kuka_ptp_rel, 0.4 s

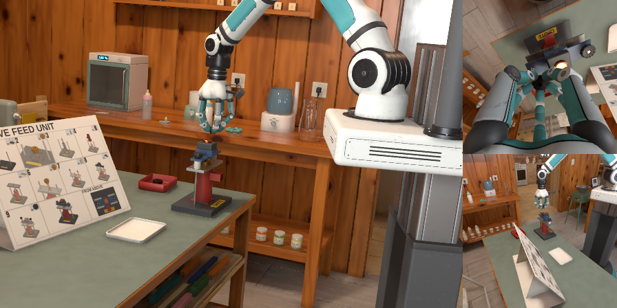R joints 42 35 98 0 47 -41, 477 -369 245, 0 1 -100, 100 -1 0, 22, tips 0 -19 145, 19 -6 146, 11 15 145, -11 16 145, -18 -6 146. Torso joints 810. Camera 313 1421 565, 6 -97 -22, -99 -7 8

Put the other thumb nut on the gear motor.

PTP_REL {A1 1.54, A2 2.66, A3 -2.05, A4 0.20, A5 -0.34, A6 -4.66}
GRIP(7.8)
SET_ring({ring_x -0.3, ring_y -1.2, ring_z -0.9})
